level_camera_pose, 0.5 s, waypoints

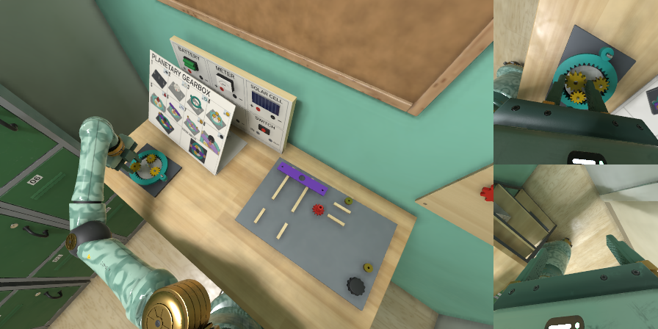R 497 589 -454, 0 100 0, 46 0 -89, 110. L -443 705 357, 0 100 -1, 38 1 92, 39. Camera 776, -4 89 45, 100 4 0
R624647137500600500546500411110 L389676339500600499538501592039

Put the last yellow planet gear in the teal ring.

L389683339500600499537501593025
